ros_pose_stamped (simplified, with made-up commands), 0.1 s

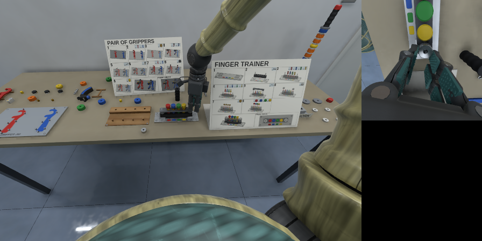R 601 -238 78, 1 0 -100, 83 -56 1, 24. Base. Head -17 46. Camera 127 -24 512, 66 -20 -72, -29 -96 0
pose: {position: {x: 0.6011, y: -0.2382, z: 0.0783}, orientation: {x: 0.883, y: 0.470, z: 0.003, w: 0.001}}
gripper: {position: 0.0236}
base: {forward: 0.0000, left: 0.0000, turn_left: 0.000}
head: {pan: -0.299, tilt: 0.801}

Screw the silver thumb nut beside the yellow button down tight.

pose: {position: {x: 0.5955, y: -0.2314, z: 0.0791}, orientation: {x: 0.968, y: 0.251, z: 0.002, w: 0.002}}
gripper: {position: 0.0207}
base: {forward: -0.0002, left: 0.0000, turn_left: 0.000}
